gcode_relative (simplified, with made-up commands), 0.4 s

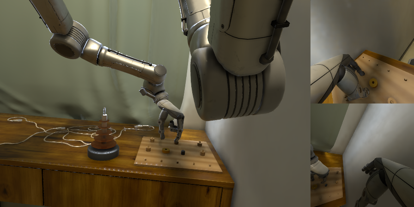R 562 14 370, 0 0 -100, 100 0 0, 104, tips 9 -10 133, 25 112 135, 7 113 135, -11 113 131. L 590 187 62, -16 -7 -98, -30 95 -1, 24, tips 14 -23 134, 17 -79 136, 7 -47 80, -11 -43 71. Camera 26 -244 323, 72 67 -18, 69 -73 7

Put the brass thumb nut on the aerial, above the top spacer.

T1 G91 G1 X0.0 Y0.1 Z0.0
T2 G91 G1 X-4.9 Y-1.3 Z-3.7 A0.0 B0.1 C2.3 S23.8
